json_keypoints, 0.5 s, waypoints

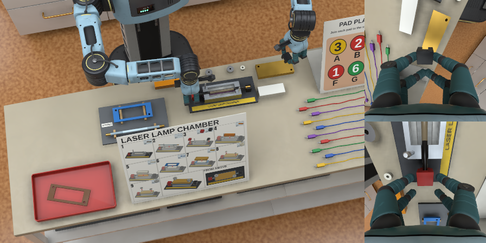R 449 4 846, 0 1 -100, 98 -21 0, 40, tips 19 -28 131, 19 28 131, -19 28 131, -19 -28 131. L 475 390 937, 0 0 -100, -99 -11 0, 22, tips 18 18 130, 19 -20 131, -19 -4 126, -19 6 126. Base. Camera 1239 -310 2625, -36 13 -92, 36 93 -1
{"right": {"points": [449.1, 3.3, 965.7, 420.3, 10.2, 845.6, 478.6, -2.1, 845.7], "thumb": [18.6, -27.8, 130.9], "index": [18.6, 27.9, 131.0], "middle": [-18.6, 27.9, 131.0], "ring": [-18.6, -28.0, 130.9]}, "left": {"points": [475.4, 390.0, 1056.6, 454.3, 387.5, 936.7, 495.7, 392.2, 936.5], "thumb": [18.2, 18.2, 129.9], "index": [18.6, -19.5, 130.6], "middle": [-18.6, -4.1, 125.5], "ring": [-18.6, 5.5, 125.9]}, "base": [0.0, 0.0, 0.000]}

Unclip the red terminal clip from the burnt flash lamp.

{"right": {"points": [449.1, 3.2, 965.8, 435.2, 7.0, 845.8, 463.8, 1.0, 845.8], "thumb": [18.6, -11.2, 127.7], "index": [18.6, 5.2, 125.8], "middle": [-18.6, 6.0, 126.0], "ring": [-18.6, -6.1, 126.0]}, "left": {"points": [475.4, 390.1, 1056.6, 461.8, 388.4, 936.7, 488.3, 391.4, 936.6], "thumb": [18.3, -10.8, 115.8], "index": [18.6, 24.4, 100.7], "middle": [-18.6, 21.5, 106.3], "ring": [-18.6, -20.6, 106.5]}, "base": [0.1, 0.1, 0.000]}
